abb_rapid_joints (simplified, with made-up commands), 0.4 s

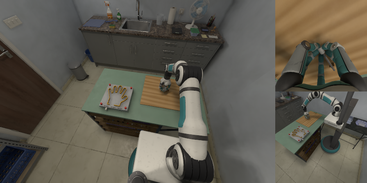R joints -5 64 68 1 58 -3, 678 64 864, -17 0 -99, 98 13 -17, 27, tips 0 -19 147, 15 -4 146, 13 17 145, -14 20 145, -14 -4 147. Torso joints 763. Base. Head 12 54. Camera 15 202 1700, 57 12 -81, 20 -98 0
MoveAbsJ [-5.5,63.5,68.1,1.0,58.0,-2.7], v10, fine, tool0;
g_MoveTo 26.9;
Set_thumb [0.0,-18.7,146.9];
Set_index [14.9,-4.1,146.2];
Set_middle [12.7,17.1,145.3];
Set_ring [-14.4,19.6,144.9];
Set_little [-13.9,-3.8,146.7];
Set_torso [763.5];
Set_base [0.0,0.0,0.0];
Set_head [11.5,54.4];

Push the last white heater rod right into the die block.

MoveAbsJ [-5.4,64.6,65.6,1.3,60.9,-3.0], v30, fine, tool0;
g_MoveTo 23.5;
Set_thumb [0.0,-14.7,144.9];
Set_index [11.5,-4.1,145.2];
Set_middle [11.8,16.9,144.7];
Set_ring [-13.8,18.7,144.5];
Set_little [-10.4,-3.4,145.2];
